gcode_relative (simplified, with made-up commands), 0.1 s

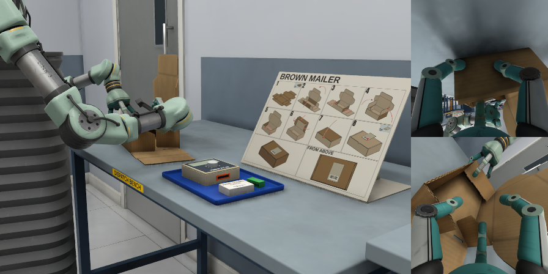R 477 26 898, -7 97 -24, 90 16 40, 70, tips 0 -43 146, 43 25 147, -28 24 145. L 417 254 845, 21 -44 -87, 87 49 -4, 67, tips 0 39 146, 34 -18 146, -42 -22 146. Base. Camera 188 -1342 1125, 32 93 -20, 95 -32 0

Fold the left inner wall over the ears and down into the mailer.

T1 G91 G1 X0.0 Y0.0 Z0.0 A0.0 B0.0 C0.0 S82.7
T2 G91 G1 X0.0 Y0.0 Z0.0 A0.7 B-0.3 C0.1 S51.8
T2 M100 (thumb) 0.0 -1.5 -0.4
T2 M100 (index) -1.3 1.0 0.0
T2 M100 (middle) 1.3 1.1 -0.1
